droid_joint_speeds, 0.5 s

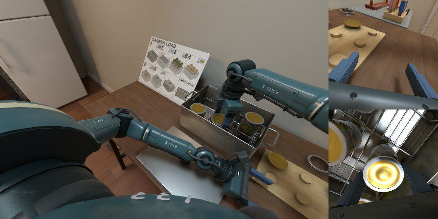R joints 88 -6 -96 50 -87 84 113, 536 66 117, 0 1 -100, -83 -56 0, 70. L joints 49 25 -90 100 -78 8 -53, 366 -140 57, 9 -96 -26, -100 -9 -1, 88. Torso joints 408. Base. Head 33 43. Camera 99 46 521, 61 40 -68, 55 -83 0

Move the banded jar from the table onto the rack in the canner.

[-0.01, 0.00, 0.00, -0.02, 0.00, -0.01, -0.02, 0.27, 0.00, 0.00, 0.01, 0.00, 0.00, 0.00, -0.01, 0.20, 0.000, 0.000, 0.000, 0.000, 0.00, 0.00]
